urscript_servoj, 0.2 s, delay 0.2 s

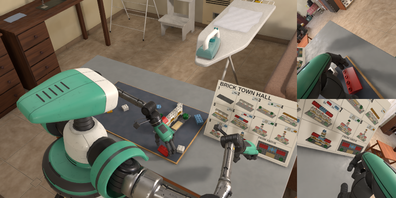R joints 70 71 -68 103 53 -61 51, 564 -354 102, 1 1 -100, 98 -22 1, 19, tips 17 23 106, 17 70 108, 6 43 74, -10 40 66, -21 39 60. L joints 84 38 -97 110 87 -43 -20, 395 -27 35, 0 0 -100, -4 100 0, 75, tips 15 -2 124, 24 -92 126, 7 -92 125, -10 -40 66, -22 -39 59. Torso joints 242. Base. Camera -217 -744 1148, 46 61 -64, 75 -65 -8
servoj([1.2241, 1.2355, -1.1949, 1.7916, 0.9252, -1.0689, 0.8855]) # right
rq_move(206) # right
set_thumb([0.017, 0.023, 0.106]) # right
set_index([0.017, 0.070, 0.108]) # right
set_middle([0.006, 0.043, 0.074]) # right
set_ring([-0.010, 0.040, 0.066]) # right
set_little([-0.021, 0.039, 0.060]) # right
servoj([1.4685, 0.6653, -1.6990, 1.9144, 1.5122, -0.7589, -0.3475]) # left
rq_move(55) # left
set_thumb([0.015, -0.002, 0.124]) # left
set_index([0.024, -0.092, 0.126]) # left
set_middle([0.007, -0.092, 0.125]) # left
set_ring([-0.010, -0.040, 0.066]) # left
set_little([-0.022, -0.039, 0.059]) # left
set_torso([0.242])
set_base([0.000, 0.000, 0.0000])

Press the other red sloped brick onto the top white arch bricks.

rq_move(205) # right
set_thumb([0.018, 0.023, 0.107]) # right
set_index([0.017, 0.071, 0.108]) # right
set_middle([0.006, 0.043, 0.075]) # right
set_ring([-0.010, 0.040, 0.067]) # right
servoj([1.4646, 0.6642, -1.7006, 1.9111, 1.5092, -0.7554, -0.3499]) # left
rq_move(136) # left
set_thumb([0.015, -0.017, 0.124]) # left
set_index([0.024, -0.078, 0.126]) # left
set_middle([0.007, -0.076, 0.125]) # left
set_little([-0.021, -0.039, 0.059]) # left
